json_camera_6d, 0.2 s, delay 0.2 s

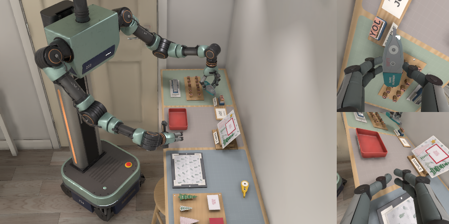R 46 121 1755, 53 -3 85, 84 -9 -53, 4, tips 0 -11 145, 12 10 146, -12 10 146. L 237 -150 2057, -1 75 66, -90 28 -33, 39, tips 0 28 145, 12 -28 146, -12 -28 146. Base. Camera 2111, 1 -75 -66
{"right": {"position": [0.046, 0.121, 1.755], "rotation": [-0.089, -0.996, 0.024, 0.841, -0.088, -0.533], "gripper": 0.004, "thumb": [0.000, -0.011, 0.145], "index": [0.012, 0.010, 0.146], "middle": [-0.012, 0.010, 0.146]}, "left": {"position": [0.237, -0.150, 2.057], "rotation": [0.432, 0.599, -0.674, -0.902, 0.282, -0.327], "gripper": 0.039, "thumb": [0.000, 0.028, 0.145], "index": [0.012, -0.028, 0.146], "middle": [-0.012, -0.028, 0.146]}, "base": [0.000, 0.000, 0.000]}

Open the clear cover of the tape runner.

{"right": {"position": [0.056, 0.119, 1.764], "rotation": [-0.082, -0.996, 0.026, 0.838, -0.083, -0.539], "gripper": 0.004, "thumb": [0.000, -0.011, 0.145], "index": [0.012, 0.010, 0.146], "middle": [-0.012, 0.010, 0.146]}, "left": {"position": [0.180, -0.074, 1.982], "rotation": [0.786, 0.405, -0.466, -0.618, 0.511, -0.598], "gripper": 0.025, "thumb": [0.000, -0.006, 0.130], "index": [0.012, 0.000, 0.136], "middle": [-0.012, 0.000, 0.136]}, "base": [0.000, 0.000, 0.000]}
